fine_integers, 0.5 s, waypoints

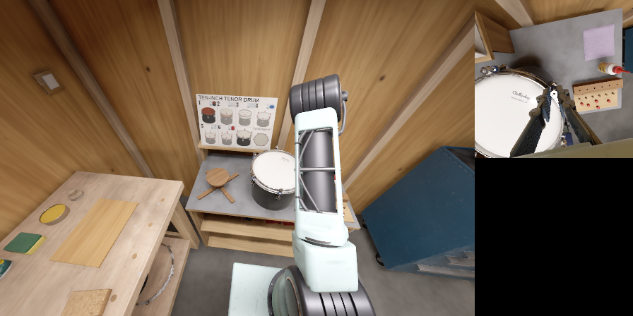R 613 -129 239, 0 0 -100, 8 -100 0, 15. Base. Camera 0 143 809, 70 7 -71, 11 -99 0
61286,-12895,23872,31370,1206,10,1455,0,0,0

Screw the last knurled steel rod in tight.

61270,-12818,23845,31244,3098,3,2955,-2,3,1
